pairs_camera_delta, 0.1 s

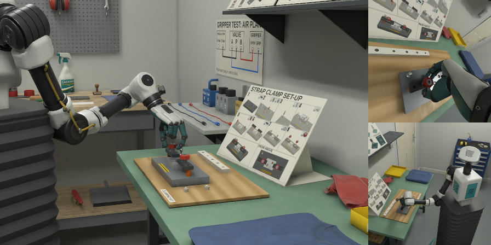R -39 73 1634, -1 98 19, 90 9 -42, 37, tips 15 20 125, 24 72 126, 6 73 126, -10 40 59, -22 41 53. Base. Camera 481, 0 -98 -19

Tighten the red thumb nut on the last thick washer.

position x=+1 y=+0 z=-1 rotation rx=+0.1 ry=-27.5 rz=-5.3 grip=-1 thumb thumb_x=-1 thumb_y=+1 thumb_z=+0 index index_x=+0 index_y=+1 index_z=+0 middle middle_x=+0 middle_y=+0 middle_z=+0 ring ring_x=+0 ring_y=+0 ring_z=+3 little little_x=+1 little_y=-2 little_z=+4 | base forward=+0 left=+0 turn_left=+0.0
